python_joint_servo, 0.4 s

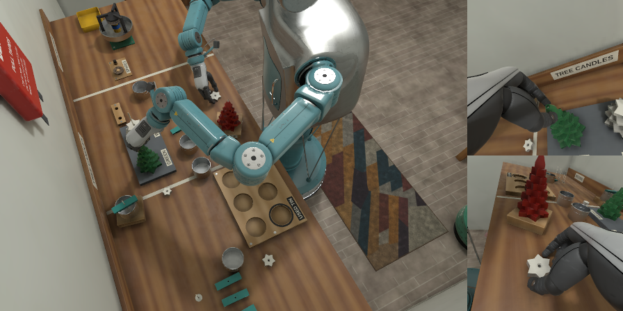R joints 66 47 -75 119 89 -52 2, 351 -55 15, -42 18 -89, 39 92 0, 29, tips 15 16 124, 15 77 125, 7 43 74. L joints 95 40 -79 100 49 -85 95, 630 190 148, 13 -22 -97, -85 -52 0, 5, tips 15 -34 124, 15 -62 125, 7 -45 62. Torso joints 222. Base. Camera 473 770 1017, -11 -47 -87, -97 24 0
right.servo_j([1.147, 0.822, -1.317, 2.082, 1.545, -0.915, 0.043])
right.gripper.move(0.029)
right.move_thumb(0.015, 0.016, 0.124)
right.move_index(0.015, 0.077, 0.125)
right.move_middle(0.007, 0.043, 0.074)
left.servo_j([1.661, 0.700, -1.373, 1.746, 0.853, -1.480, 1.656])
left.gripper.move(0.005)
left.move_thumb(0.015, -0.034, 0.124)
left.move_index(0.015, -0.062, 0.125)
left.move_middle(0.007, -0.045, 0.062)
torso.move(0.222)
base.move(0.000, 0.000, 0.000)

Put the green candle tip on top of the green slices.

right.servo_j([1.147, 0.823, -1.317, 2.084, 1.544, -0.915, 0.045])
right.gripper.move(0.028)
right.move_middle(0.007, 0.044, 0.074)
left.servo_j([1.637, 0.704, -1.380, 1.747, 0.831, -1.460, 1.665])
left.gripper.move(0.000)
left.move_thumb(0.016, -0.042, 0.122)
left.move_index(0.017, -0.054, 0.123)
